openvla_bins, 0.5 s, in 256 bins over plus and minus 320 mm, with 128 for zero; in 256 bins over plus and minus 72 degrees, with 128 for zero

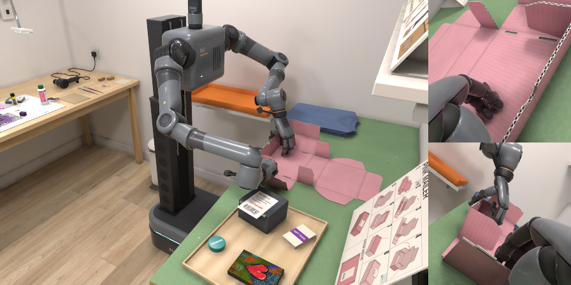R 192 134 1199, 25 58 78, 50 -76 41, 25, tips 17 26 124, 25 67 125, 6 67 125, -13 41 67. L 286 18 1438, -14 75 64, -54 -60 59, 77, tips 17 0 124, 28 -95 124, 6 -91 124, -13 -41 65. Base. Camera 741, 1 -87 -49

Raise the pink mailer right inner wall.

128 128 128 128 128 128 15 128 132 128 127 123 128 128 124 128 128 128 128 128 128 128 128 128 128 202 128 128 128 128 128 128 128 128 128 128 128 128 128 128 128
